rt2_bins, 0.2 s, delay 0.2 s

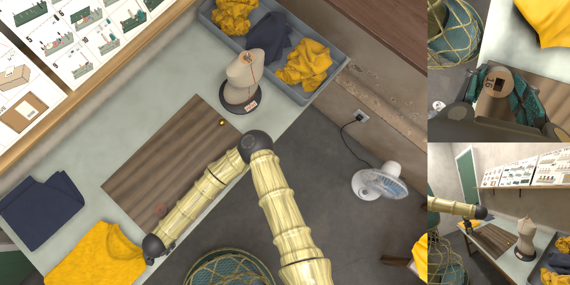R 429 118 26, 1 0 -100, 93 37 1, 53. Base. Camera 375 -90 1452, 24 -11 -97, -43 -90 -1

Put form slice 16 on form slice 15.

0 128 128 150 128 128 128 157 128 128 128
